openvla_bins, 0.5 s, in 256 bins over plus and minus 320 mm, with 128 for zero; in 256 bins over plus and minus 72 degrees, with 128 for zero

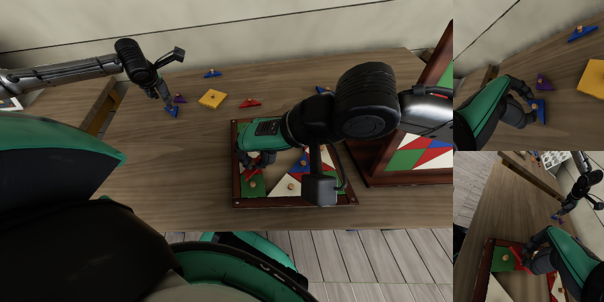R 62 29 349, 10 52 85, -90 -31 30, 4, tips 15 36 124, 24 53 125, 6 58 125, -10 41 58, -22 41 52. L -212 -179 551, 12 52 85, 44 74 -51, 28, tips 15 -25 124, 24 -68 125, 6 -69 125, -10 -40 66, -22 -39 59. Base. Head 30 48. Camera 402, -11 -52 -85

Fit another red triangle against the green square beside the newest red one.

143 134 128 128 125 125 0 128 128 128 128 128 128 128 128 128 128 128 128 128 128 128 128 128 128 128 128 128 75 128 128 128 128 128 128 128 128 128 128 128 128 128 128 128 128 128 128 128 128
